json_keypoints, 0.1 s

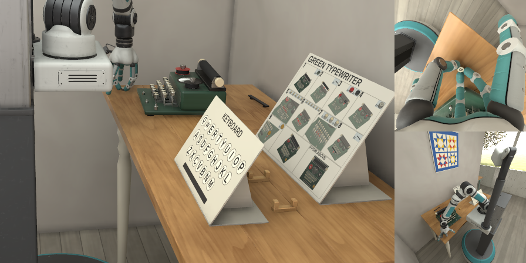R 278 452 14, 0 0 -100, 94 -34 0, 14, tips 0 -14 146, 97 -32 141, 9 12 146, -9 12 146, -97 -32 141. Base. Camera -42 -1616 580, 27 91 -33, 96 -26 7
{"arm": {"points": [278.5, 451.7, 134.3, 262.7, 457.5, 14.3, 294.3, 446.1, 14.3], "thumb": [0.0, -14.1, 145.9], "index": [97.2, -31.5, 140.8], "middle": [9.2, 12.3, 146.1], "ring": [-8.6, 12.1, 145.5], "little": [-97.2, -31.7, 140.6]}, "base": [0.0, 0.0, 0.000]}

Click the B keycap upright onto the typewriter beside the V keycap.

{"arm": {"points": [278.3, 451.8, 134.2, 253.6, 453.4, 14.2, 302.9, 450.1, 14.2], "thumb": [0.0, -23.1, 145.9], "index": [107.2, -34.5, 133.8], "middle": [14.2, 19.3, 146.1], "ring": [-13.2, 18.5, 145.7], "little": [-107.2, -34.7, 134.6]}}
